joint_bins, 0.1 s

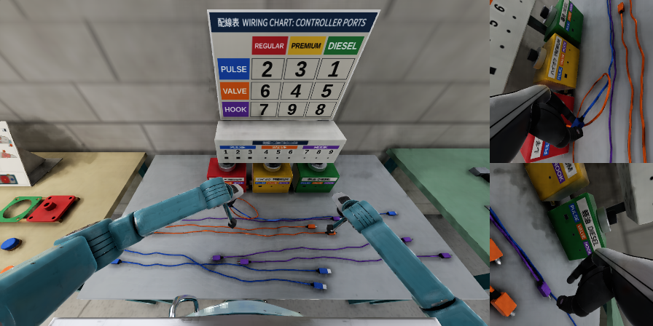R joints 0 34 -15 108 -3 -66 19, 429 -382 63, 2 -43 -90, 100 2 1, 16, tips 15 25 124, 15 68 125, 7 44 74. L joints 43 22 -68 101 17 -77 23, 449 62 96, 9 31 -95, -77 62 13, 1, tips 15 -36 124, 16 -59 125, 7 -45 64. Torso joints 404. Base. Head 0 46. Camera 120 0 661, 69 0 -72, 0 -100 0

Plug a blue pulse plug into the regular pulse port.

128 128 128 128 128 128 128 42 128 128 128 128 128 128 128 128 128 131 135 128 129 139 139 112 0 127 134 131 127 122 131 128 128 128 128 128 128 128 128 128
